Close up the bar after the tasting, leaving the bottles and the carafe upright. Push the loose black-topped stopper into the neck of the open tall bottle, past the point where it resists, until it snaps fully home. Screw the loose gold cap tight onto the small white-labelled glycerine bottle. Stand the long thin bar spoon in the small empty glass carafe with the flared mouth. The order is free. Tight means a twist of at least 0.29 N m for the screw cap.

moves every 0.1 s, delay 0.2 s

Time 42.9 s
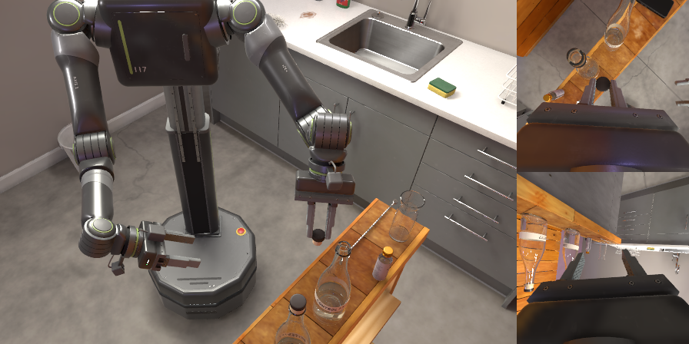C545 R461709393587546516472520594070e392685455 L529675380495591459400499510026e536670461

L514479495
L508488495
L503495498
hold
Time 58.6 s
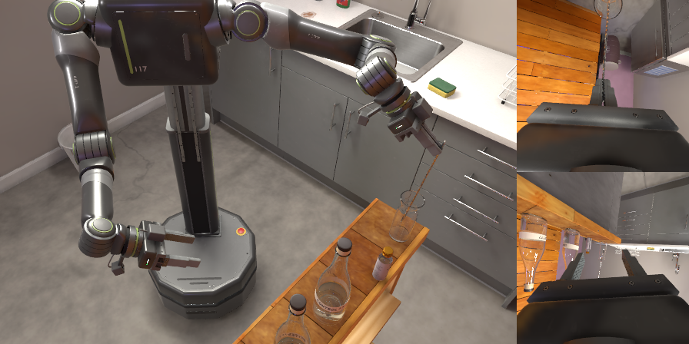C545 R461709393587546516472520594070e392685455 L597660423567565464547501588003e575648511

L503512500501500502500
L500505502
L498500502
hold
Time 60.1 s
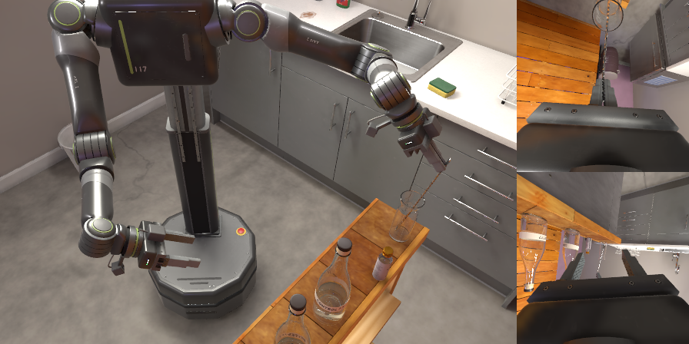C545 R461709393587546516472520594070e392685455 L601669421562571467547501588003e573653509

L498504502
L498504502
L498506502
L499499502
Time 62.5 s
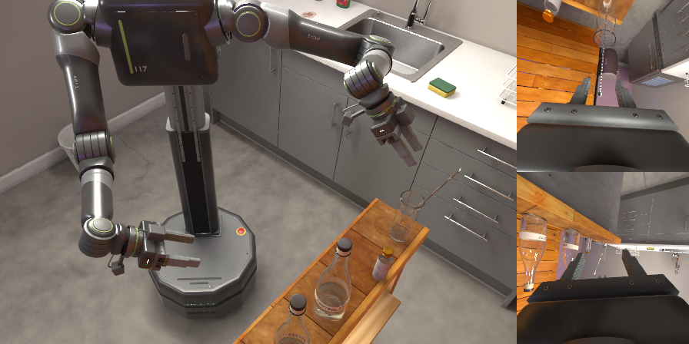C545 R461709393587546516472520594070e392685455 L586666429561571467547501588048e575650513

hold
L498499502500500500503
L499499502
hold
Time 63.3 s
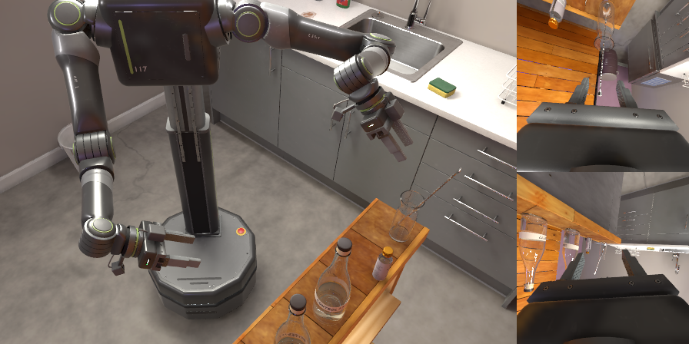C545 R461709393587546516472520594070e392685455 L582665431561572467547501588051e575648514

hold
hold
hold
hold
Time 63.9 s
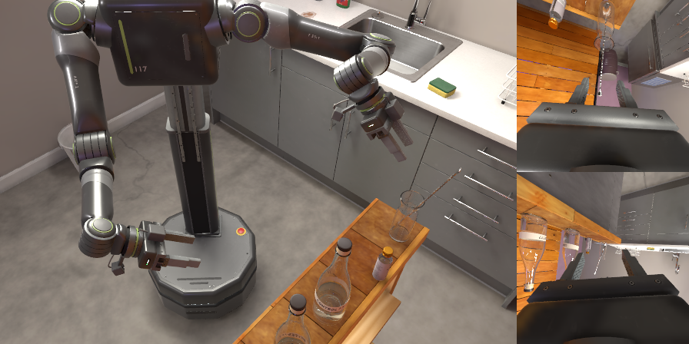C545 R461709393587546516472520594070e392685455 L582665431561572467547501588051e575648514

done
